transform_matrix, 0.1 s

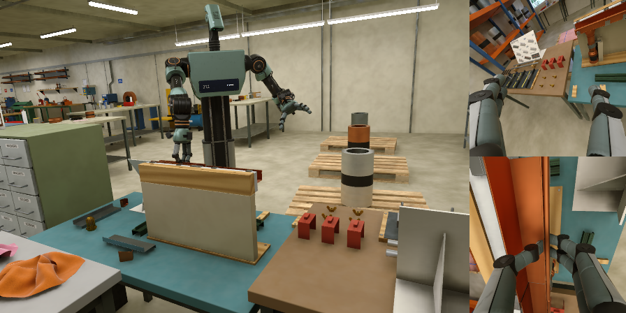R 682 -256 300, 11 -11 -99, -78 61 -16, 0, tips 0 -10 143, 12 4 145, -12 3 145. L 536 287 426, 91 -14 -39, -34 -79 -52, 126, tips 0 75 145, 12 -74 147, -12 -74 147. Base. Camera 1943 -263 614, -96 17 -23, 19 98 -6
right matrix: -0.614 -0.781 0.113 0.682 -0.789 0.605 -0.108 -0.256 0.015 -0.155 -0.988 0.300; gripper: 0.000; thumb: 0.000 -0.010 0.143; index: 0.012 0.004 0.145; middle: -0.012 0.003 0.145
left matrix: 0.233 -0.343 0.910 0.536 -0.602 -0.785 -0.142 0.287 0.764 -0.515 -0.389 0.426; gripper: 0.126; thumb: 0.000 0.075 0.145; index: 0.012 -0.074 0.147; middle: -0.012 -0.074 0.147
base: 0.000 0.000 0.000

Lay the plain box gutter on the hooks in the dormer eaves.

right matrix: -0.615 -0.780 0.116 0.681 -0.789 0.605 -0.108 -0.256 0.014 -0.158 -0.987 0.294; thumb: 0.000 0.009 0.133; index: 0.012 -0.011 0.137; middle: -0.012 -0.013 0.136
left matrix: 0.233 -0.343 0.910 0.536 -0.603 -0.785 -0.142 0.287 0.763 -0.516 -0.389 0.426
